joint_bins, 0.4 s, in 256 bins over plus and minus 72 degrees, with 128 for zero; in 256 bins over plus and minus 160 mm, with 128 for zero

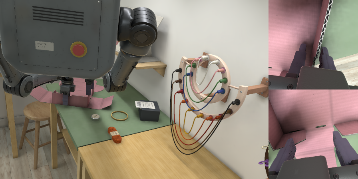R joints 27 -9 -17 65 -11 -91 -53, 560 -49 82, 3 1 -100, 99 -12 3, 77. L joints 17 -3 -18 72 -31 -89 -48, 490 82 26, 1 4 -100, -99 12 0, 30. Torso joints 506. Base. Camera -748 -139 722, 90 -13 -42, -8 -99 13

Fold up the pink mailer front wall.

128 128 128 128 128 128 128 210 128 128 128 127 128 128 128 0 128 128 128 128
